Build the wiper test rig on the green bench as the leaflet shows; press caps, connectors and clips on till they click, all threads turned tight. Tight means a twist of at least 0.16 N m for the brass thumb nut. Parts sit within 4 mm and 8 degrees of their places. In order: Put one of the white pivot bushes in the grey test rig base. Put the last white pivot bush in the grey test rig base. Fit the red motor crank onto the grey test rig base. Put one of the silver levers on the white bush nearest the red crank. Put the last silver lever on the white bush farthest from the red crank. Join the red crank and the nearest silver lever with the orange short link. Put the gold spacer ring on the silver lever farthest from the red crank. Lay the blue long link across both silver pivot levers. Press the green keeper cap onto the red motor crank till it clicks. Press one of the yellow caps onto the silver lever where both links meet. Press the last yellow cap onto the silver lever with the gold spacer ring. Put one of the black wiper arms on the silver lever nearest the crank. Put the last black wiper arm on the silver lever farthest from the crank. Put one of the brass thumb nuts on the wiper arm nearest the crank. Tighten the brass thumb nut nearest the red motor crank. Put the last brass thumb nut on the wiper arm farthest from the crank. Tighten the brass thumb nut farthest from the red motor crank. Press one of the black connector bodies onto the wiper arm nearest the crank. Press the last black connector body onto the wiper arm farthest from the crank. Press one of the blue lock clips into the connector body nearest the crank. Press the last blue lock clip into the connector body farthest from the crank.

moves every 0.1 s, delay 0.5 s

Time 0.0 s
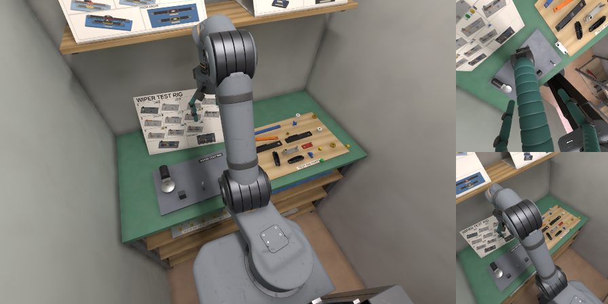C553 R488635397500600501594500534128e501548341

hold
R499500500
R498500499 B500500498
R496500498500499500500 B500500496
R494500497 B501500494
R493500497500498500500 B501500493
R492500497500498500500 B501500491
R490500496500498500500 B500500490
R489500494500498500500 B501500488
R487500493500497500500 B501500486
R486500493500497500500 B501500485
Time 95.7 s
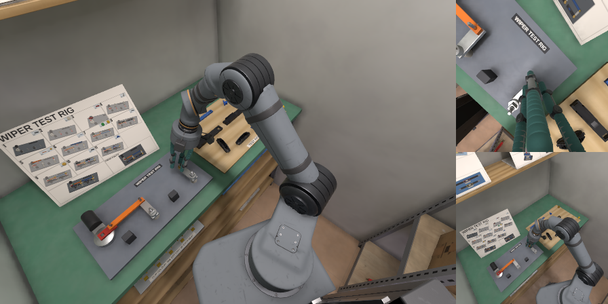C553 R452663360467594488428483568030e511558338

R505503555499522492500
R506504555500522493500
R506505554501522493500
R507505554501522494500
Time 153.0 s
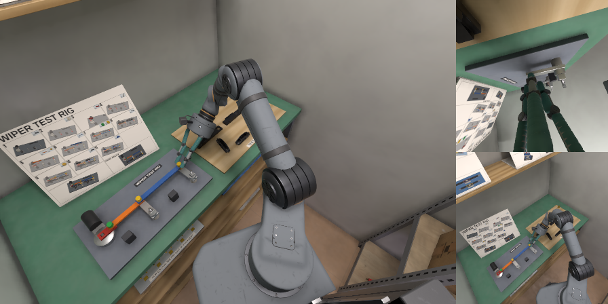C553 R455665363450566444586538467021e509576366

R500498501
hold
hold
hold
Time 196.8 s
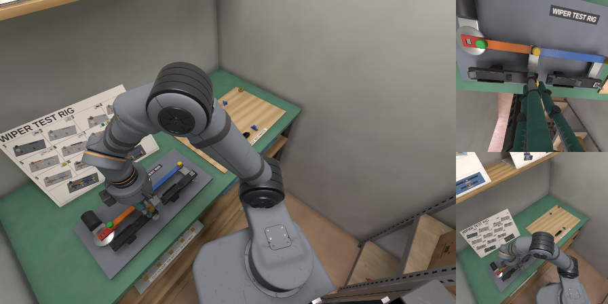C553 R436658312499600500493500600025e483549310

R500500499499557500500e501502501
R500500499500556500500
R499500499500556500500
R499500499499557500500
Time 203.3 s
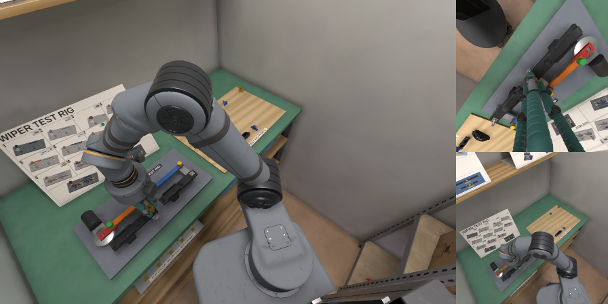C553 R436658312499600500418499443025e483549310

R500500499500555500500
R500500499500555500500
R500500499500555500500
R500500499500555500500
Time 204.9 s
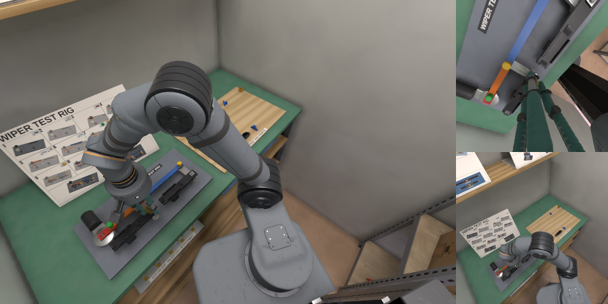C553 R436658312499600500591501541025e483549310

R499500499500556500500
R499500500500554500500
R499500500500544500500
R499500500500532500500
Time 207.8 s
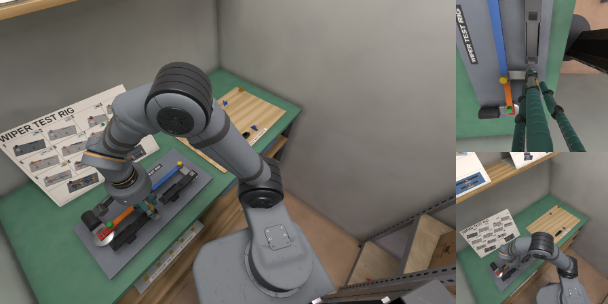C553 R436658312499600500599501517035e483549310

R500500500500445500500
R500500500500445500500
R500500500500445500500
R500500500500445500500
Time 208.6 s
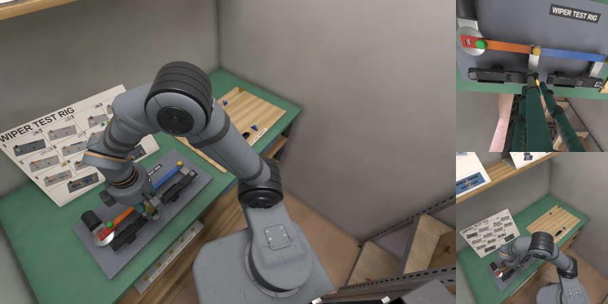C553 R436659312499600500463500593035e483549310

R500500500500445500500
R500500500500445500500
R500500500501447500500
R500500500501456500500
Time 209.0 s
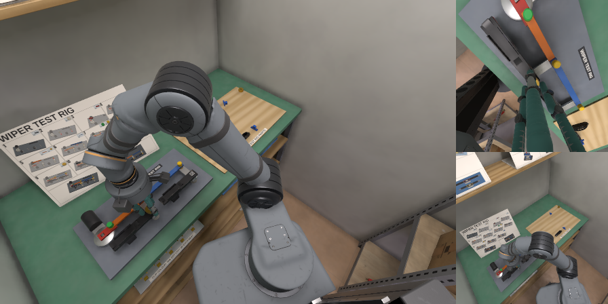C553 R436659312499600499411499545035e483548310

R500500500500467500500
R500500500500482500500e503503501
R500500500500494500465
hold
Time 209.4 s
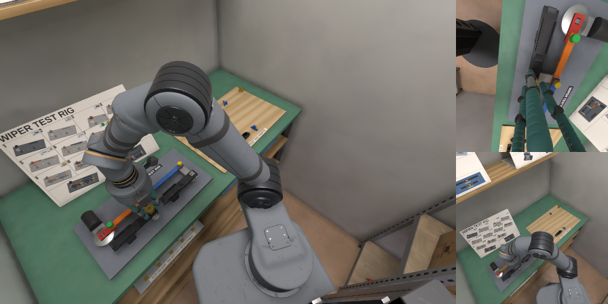C553 R436659312499600499411499454035e482548310

hold
hold
hold
R500500500
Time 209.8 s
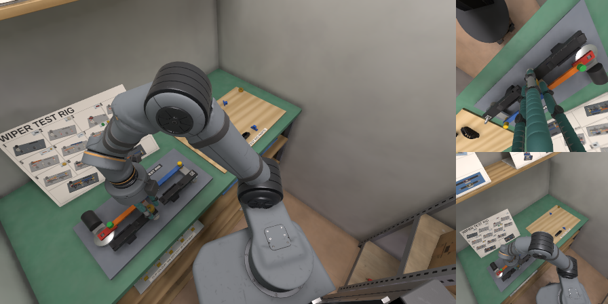C553 R436659312499600500436499423035e483549310

hold
hold
R500500500500502500500
R500500500500513500500
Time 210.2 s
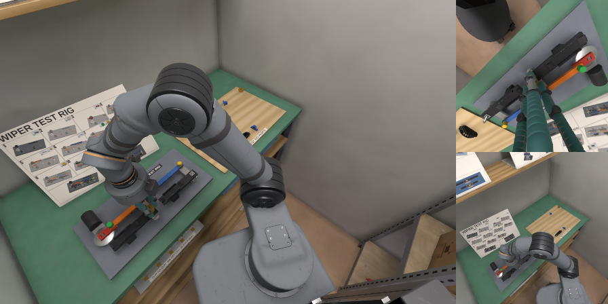C553 R436659312499600500437500422026e483549310

R500500500500526500500
R500500500500540500500
R500500500500550500500
R500500500500554500500
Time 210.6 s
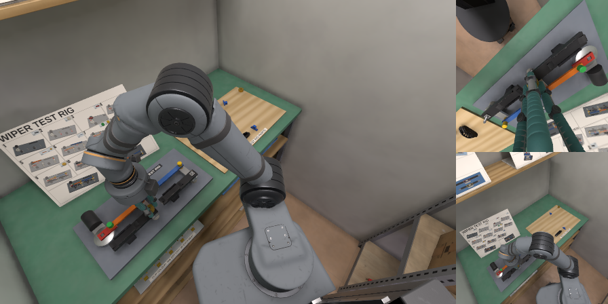C553 R436659312499600500437499423025e483549310

R500500500500555500500
R500500500500554500500
R500500500500555500500
R500500500500555500500
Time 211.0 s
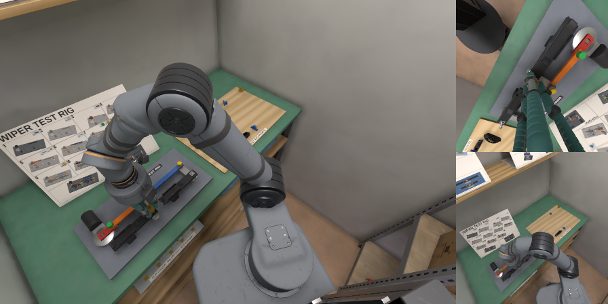C553 R436659312499600500409499459025e483549310

R500500500500555500500
R500500499500555500500
R500500499500555500500
R500500499500555500500
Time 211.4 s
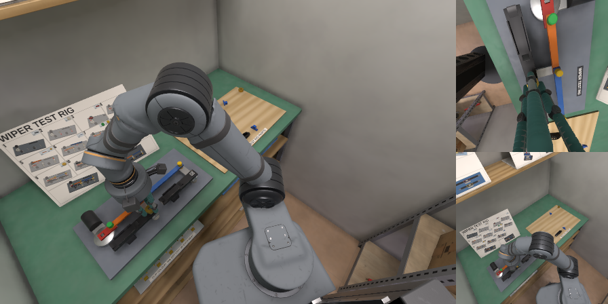C553 R436659312499600500408499540025e483549310

R500500499500555500500
R500500499500556500500
R500500499500555500500
R500500499500555500500
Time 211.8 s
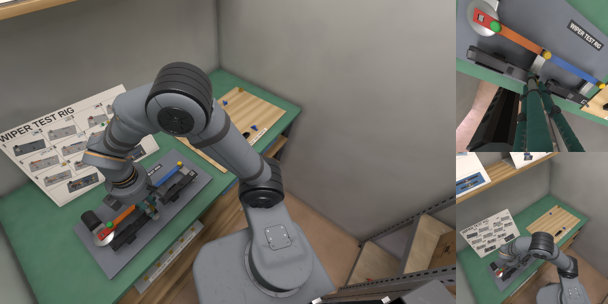C553 R436659312499600500459500591025e483549310

R500500499499555500500
R500500499499556500500e502504502
R500500499500555500500
R500500499500555500500
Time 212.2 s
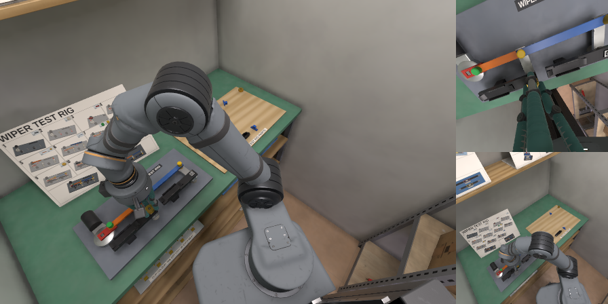C553 R436659312499600500550500587025e483549310

R499500499499555500500
R499500499499555500500
R499500499500555500500
R499500499500556500500
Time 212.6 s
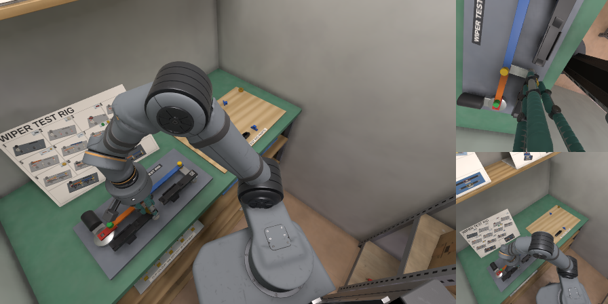C553 R436659313499600500595501531025e483549310

R499500499499554500500
R499500499500545500500
R499500500500533500500
R499500500499518500500
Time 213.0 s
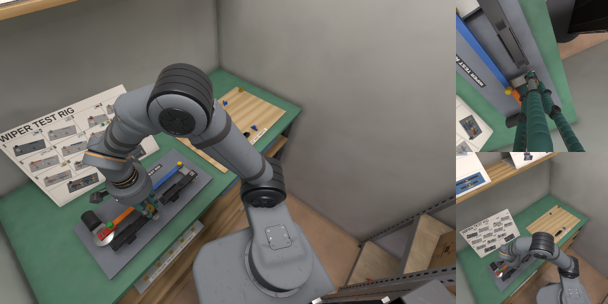C553 R436659312499600500587500451025e483549310

hold
hold
hold
R499500500500500500510
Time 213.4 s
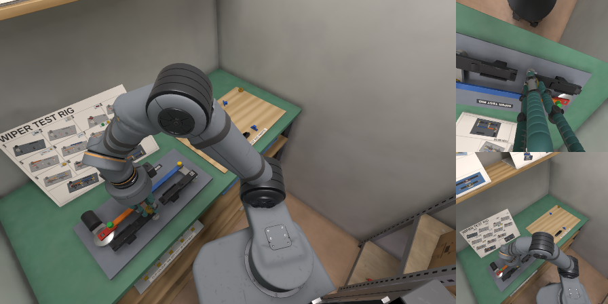C553 R436659312499600500522500402025e483549310

hold
hold
hold
R501500500500498500500
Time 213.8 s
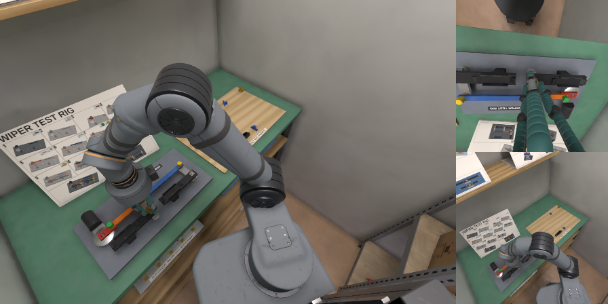C553 R436659312500600500512500401025e483549310

R501500500500487500500
R500500500500474500500
R500500500500460500500
R500500500500450500500
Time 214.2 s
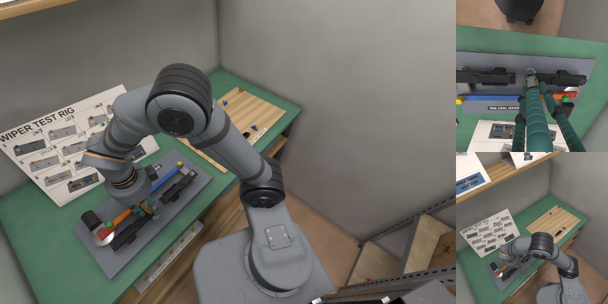C553 R436659312499600500512500401036e483549310

R500500500500446500500
R500500500499445500500
R500500500499445500500
R500500500500445500500
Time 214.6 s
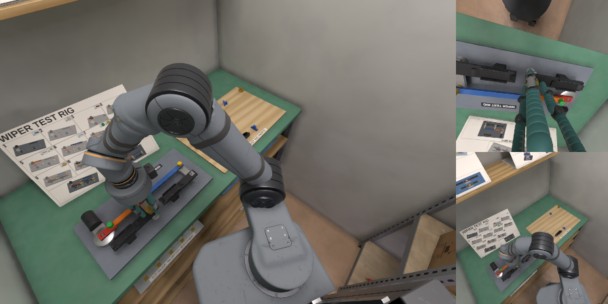C553 R436659312499600500539500408035e483549310

R500500500500445500500
R500500500500445500500
R500500500500445500500
R500500500500445500500
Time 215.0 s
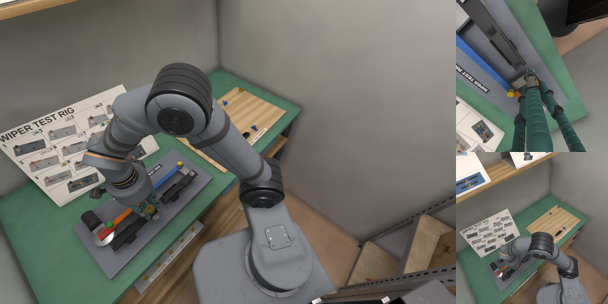C553 R436659312499600499594500465035e483549310

R500500500500444500500
R500500500500445500500
R500500500500445500500
R500500500500445500500
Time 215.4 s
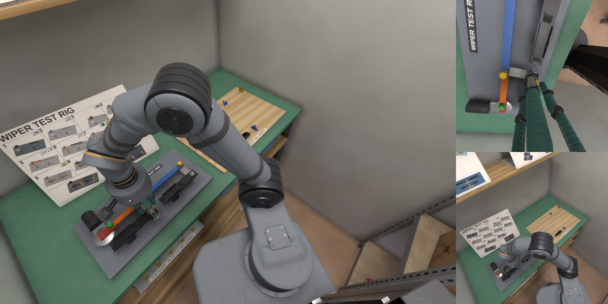C553 R436659312499600500589501546035e482549310

R500500500500445500500
R500500500500445500500
R500500500500444500500
R500500500500444500500
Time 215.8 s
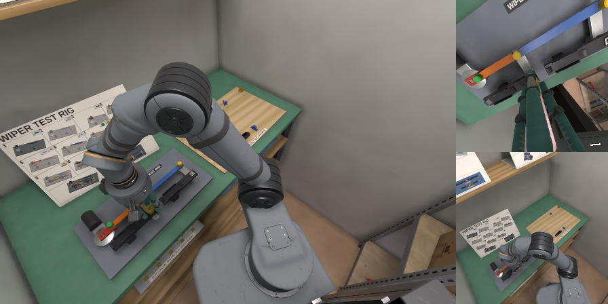C553 R436659312499600500535500594035e482549310

R500500500500445500500
R500500500500446500500
R500500500500445500500
R500500500500444500500
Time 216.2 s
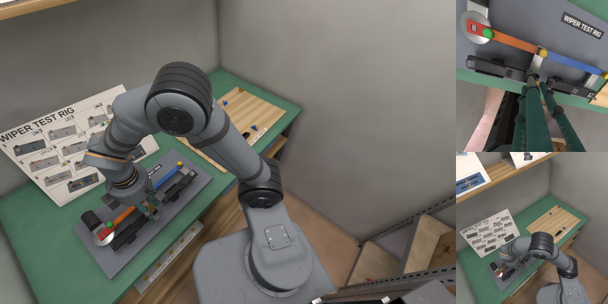C553 R436659312499600500445499583035e483549310

R500500500501445500500
R500500500501447500500e502503500
R500500500500455500500
R501500501500467500500
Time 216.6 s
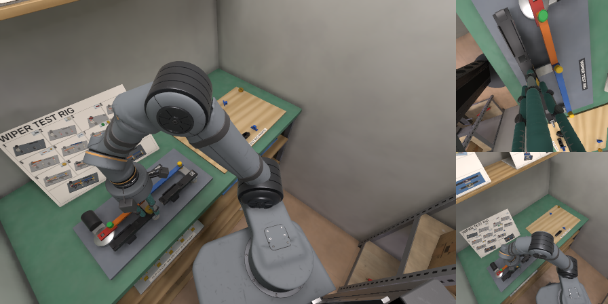C553 R436659312499600499403499525035e483549310

R500500500500482500500
R499500500500494500465
R500500500
hold
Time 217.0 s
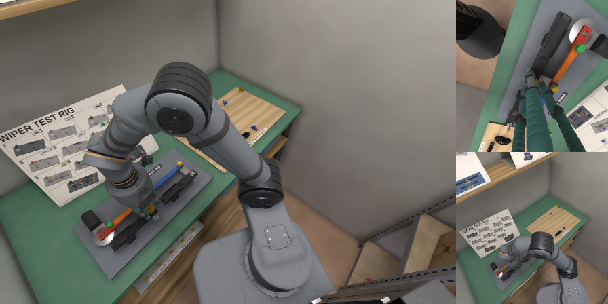C553 R436659312499600500421499438036e483549310

hold
hold
hold
hold
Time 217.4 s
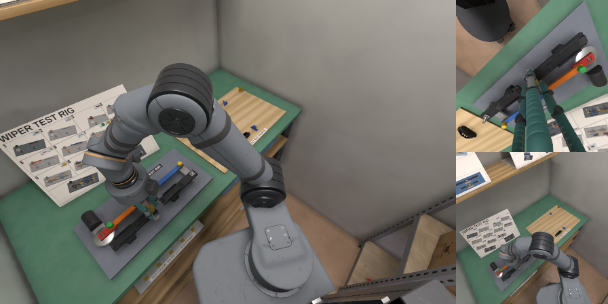C553 R436659312499600500438499422031e483549310

hold
R500500500500503500500
R500500500500513500500
R500500500500525500500
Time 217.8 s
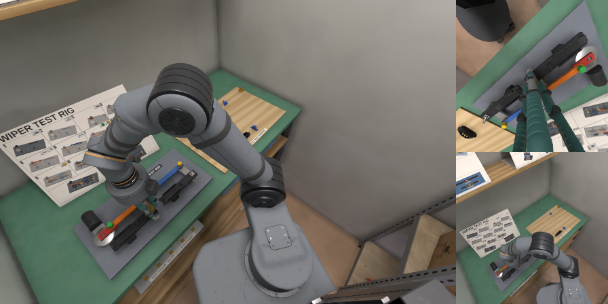C553 R436659312499600500438499422026e483549310

R500500500500539500500
R500500500500550500500
R500500500500554500500
R500500500500555500500
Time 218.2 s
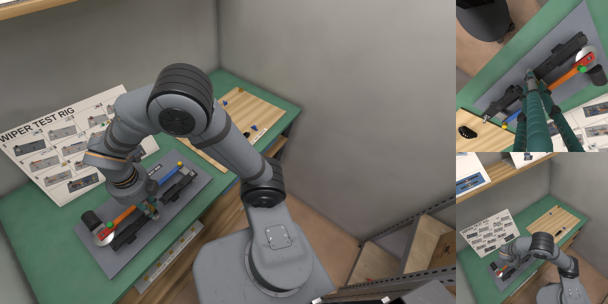C553 R436659312499600500434499425025e483549310

R500500500500556500500
R500500500500555500500
R500500500500554500500
R500500499500555500500
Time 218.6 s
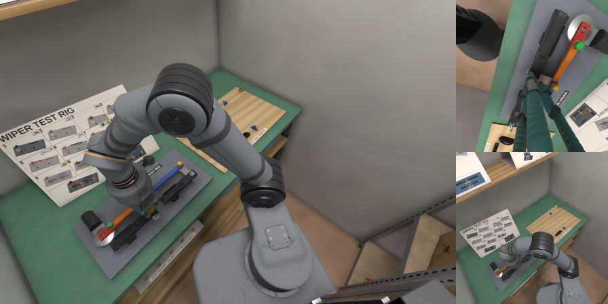C553 R436659312499600500405499469025e483549310

R500500499500555500500
R500500499499555500500
R500500499499555500500
R500500499500555500500
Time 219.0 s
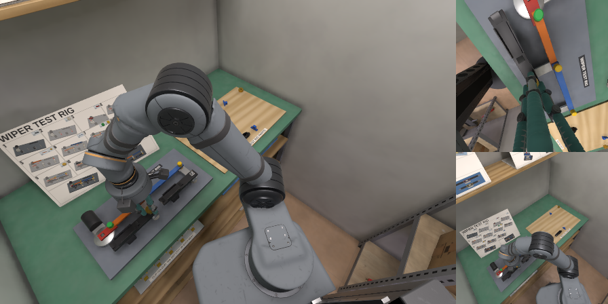C553 R436659312499600500413499550025e483549310

R500500499500555500500
R500500499499555500500
R500500499499555500500
R500500499500555500500e502502500
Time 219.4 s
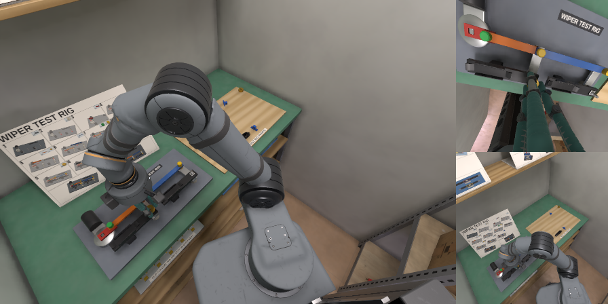C553 R436659312499600500478500598025e483549310

R500500499500555500500
R500500499499556500500
R499500499500556500500
R499500499500555500500
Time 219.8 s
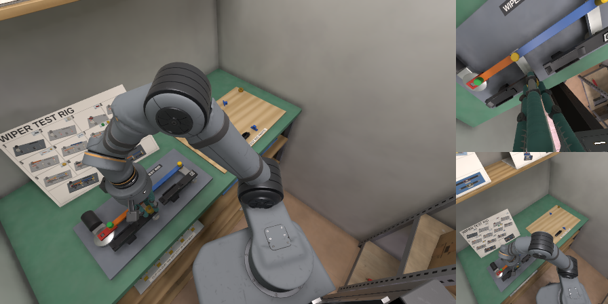C553 R436659312499600500566501575025e482549310

R499500499500555500500
R499500499500556500500
R499500499500555500500
R499500499500553500500
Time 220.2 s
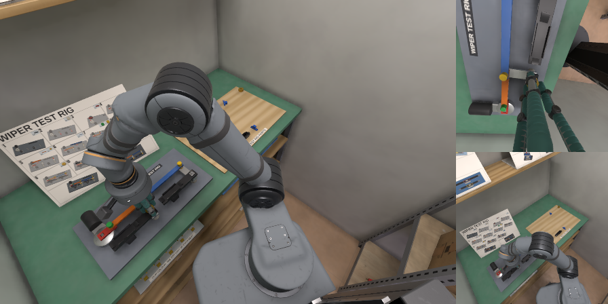C553 R436659312499600500600501501025e483549310

R499500500500545500500
R499500500500533500500
R499500500500518500500
hold
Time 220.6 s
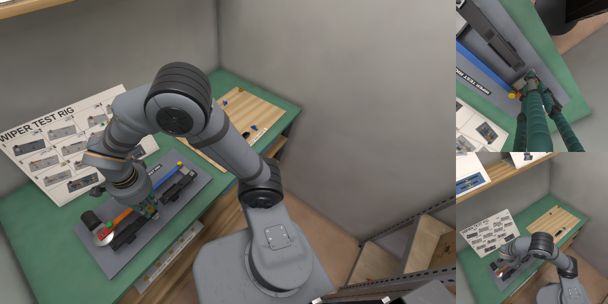C553 R436659312500600500567500426025e482549310

hold
R500500500500500500500
R500500500500500500510
hold
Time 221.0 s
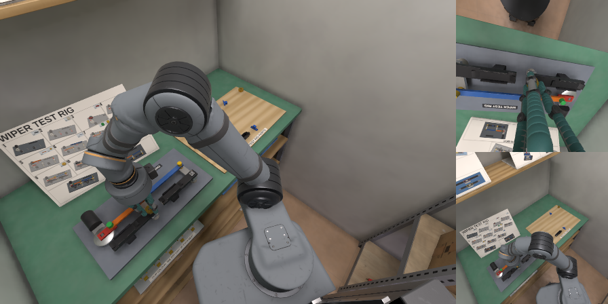C553 R436659312499600500514500401025e482549310

hold
R500500500
R500500500500498500500
R500500500500487500500
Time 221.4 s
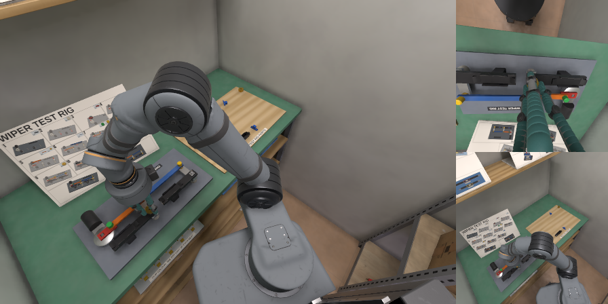C553 R436659312499600500512500401025e482549310

R500500500500474500500
R500500500500461500500
R500500500500450500500
R500500500500445500500
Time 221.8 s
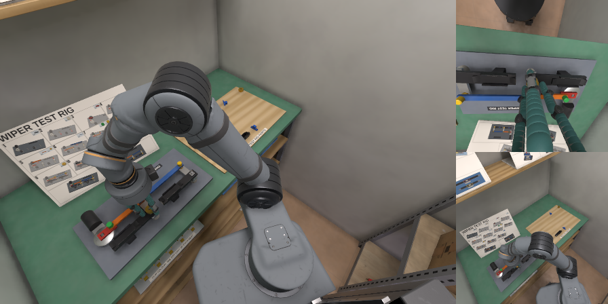C553 R436659312499600500513500401035e482549310

R500500500500445500500
R500500500500445500500
R500500500500445500500
R500500500499445500500
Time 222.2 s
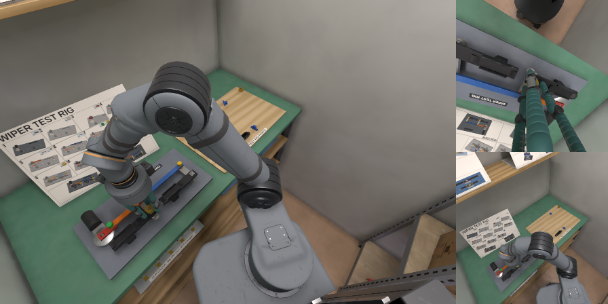C553 R436659312499600500555500417035e482549310

R500500500499445500500
R500500500500445500500
R500500500500445500500
R500500500500445500500
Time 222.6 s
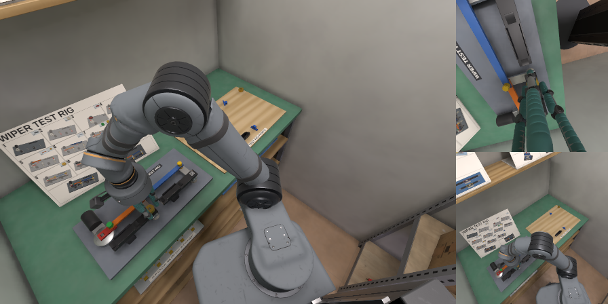C553 R436659312499600500599501486035e482548310

R500501500500445500500
R500500500500445500500
R500500500500445500500
R500500500500445500500e502502501
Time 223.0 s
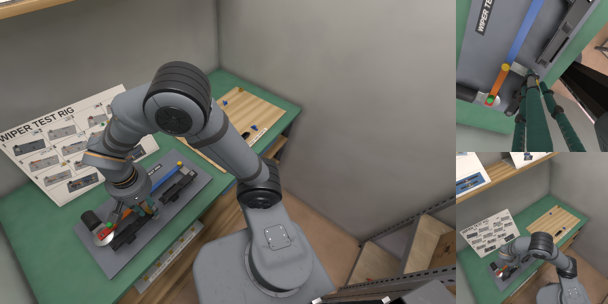C553 R436659312499600500577501564035e482548310

R500500500500445500500
R500500500500445500500
R500500500500445500500
R500500500500445500500
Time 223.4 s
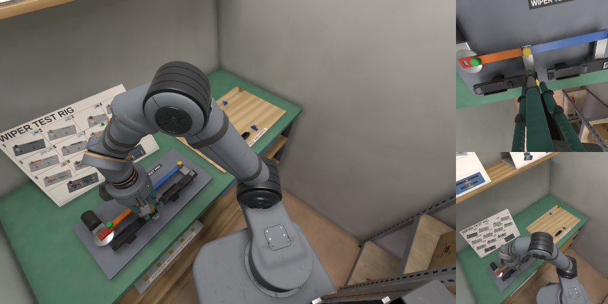C553 R436659312499600500504500600035e482548310

R500500500500445500500
R500500500500445500500
R500500500500445500500
R500500500500445500500
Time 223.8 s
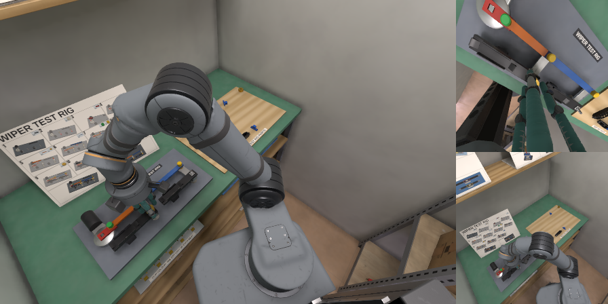C553 R436659312499600500422499562035e483549310

R500500500500447500500
R500500500500456500500
R500500500501467500500
R500500500501482500500
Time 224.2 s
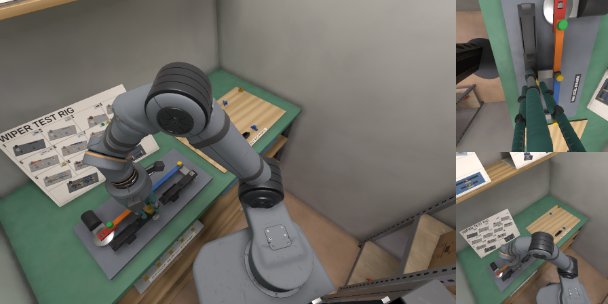C553 R436659312499600499401499483035e483549310

R500500500500494500465
hold
hold
hold
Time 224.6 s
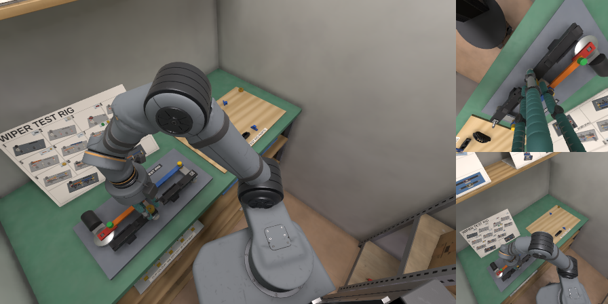C553 R436659312499600500433499426035e482549310

hold
hold
hold
hold
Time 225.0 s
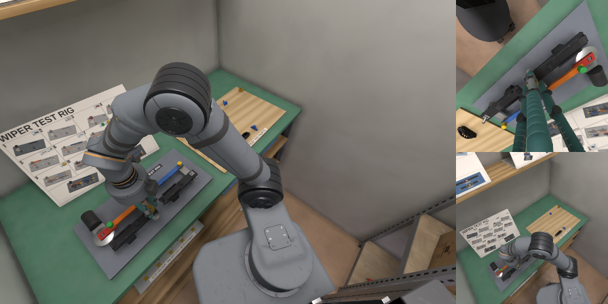C553 R436659312500600500437499422027e482549310

R500500500500503500500
R500500500500513500500
R500500500500525500500
R500500500500540500500
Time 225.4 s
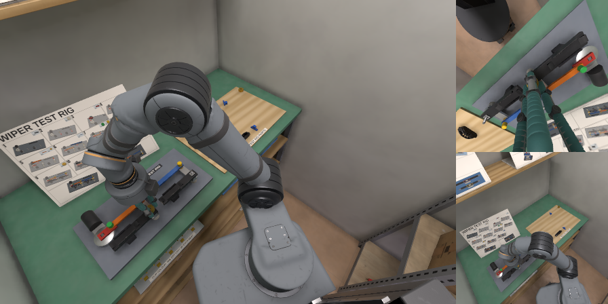C553 R436659312499600500437499422026e482549310

R500500500500551500500
R500500500500555500500
R500500500500557500500e502502501
R500500500500557500500
